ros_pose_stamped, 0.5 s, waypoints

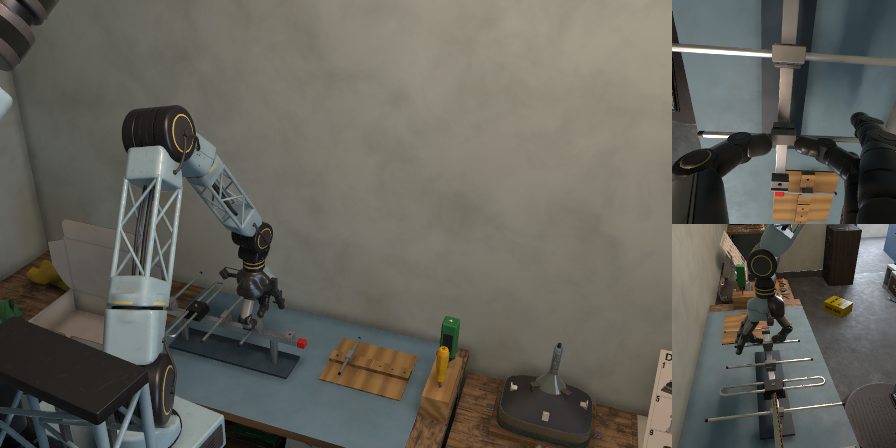R 648 114 922, 2 -1 -100, 99 12 1, 26, tips 0 -26 158, 30 96 176, 0 23 160, -30 98 176. Camera -643 -759 2048, 79 39 -47, 45 -89 2
pose: {position: {x: 0.6479, y: 0.1136, z: 0.9221}, orientation: {x: 0.663, y: 0.748, z: 0.003, w: 0.008}}
gripper: {position: 0.0259}
thumb: {thumb_x: 0.0000, thumb_y: -0.0264, thumb_z: 0.1582}
index: {index_x: 0.0303, index_y: 0.0956, index_z: 0.1763}
middle: {middle_x: 0.0000, middle_y: 0.0228, middle_z: 0.1602}
ring: {ring_x: -0.0303, ring_y: 0.0977, ring_z: 0.1757}

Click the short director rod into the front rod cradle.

pose: {position: {x: 0.6660, y: 0.0778, z: 0.9621}, orientation: {x: 0.660, y: 0.743, z: 0.083, w: 0.072}}
gripper: {position: 0.0338}
thumb: {thumb_x: 0.0000, thumb_y: -0.0294, thumb_z: 0.1581}
index: {index_x: 0.0303, index_y: 0.1141, index_z: 0.1658}
middle: {middle_x: 0.0000, middle_y: 0.0271, middle_z: 0.1601}
ring: {ring_x: -0.0303, ring_y: 0.1137, ring_z: 0.1663}
